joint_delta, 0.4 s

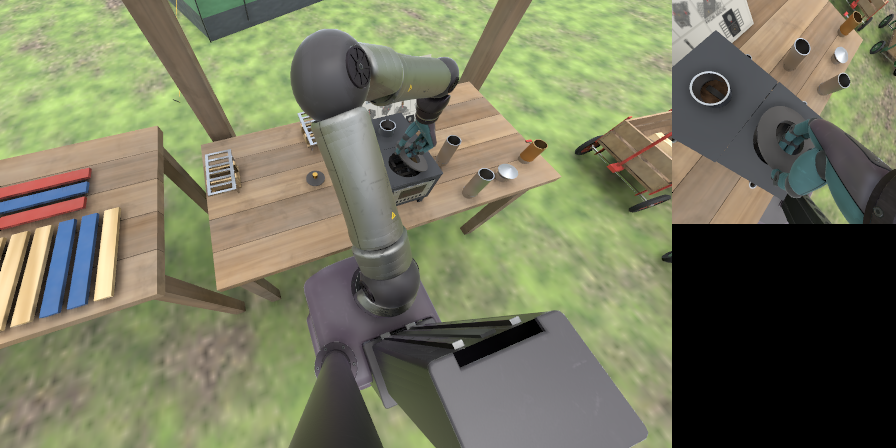R joints -13 38 -67 100 36 63 25, 424 -235 260, 0 53 -85, 1 -85 -53, 28, tips 15 27 124, 23 72 125, 6 70 125, -10 43 56, -22 42 51. Torso joints 597. Base. Camera 0 133 801, 41 -14 -90, -32 -95 0

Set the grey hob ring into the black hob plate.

R297572416626485287599485t502522493i501492498m500486495r500500500l500500500
